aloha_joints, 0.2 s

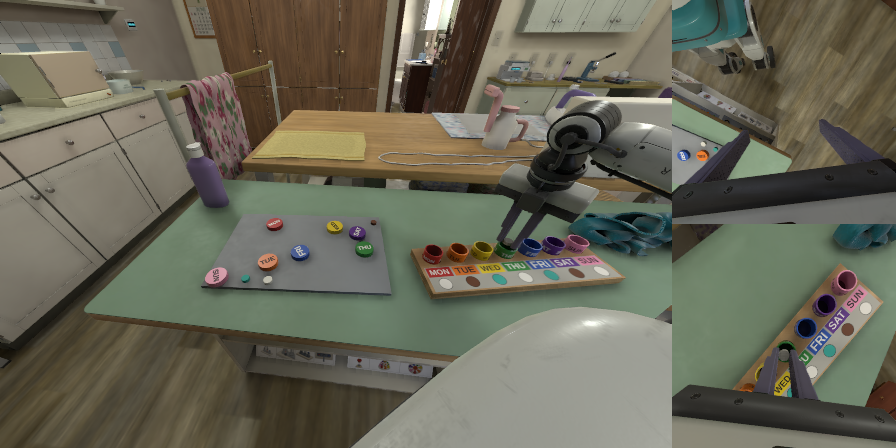R joints 93 113 -82 117 -97 99 87, 251 -579 1005, 2 -19 -98, -99 -10 0, 19. L joints 129 55 -95 104 120 -110 54, 380 269 1184, 0 0 -100, 0 100 0, 128. Torso joints 384. Head -32 40. Camera 142 -45 1363, 65 -40 -64, -52 -85 0
[2.250, 0.959, -1.652, 1.821, 2.086, -1.925, 0.940, 1.00, 1.616, 1.965, -1.428, 2.046, -1.699, 1.733, 1.519, 0.15, 0.384, -0.550, 0.698]

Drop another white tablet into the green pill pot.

[2.251, 0.960, -1.652, 1.821, 2.086, -1.925, 0.940, 1.00, 1.606, 1.978, -1.442, 2.048, -1.712, 1.713, 1.511, 0.14, 0.384, -0.547, 0.701]
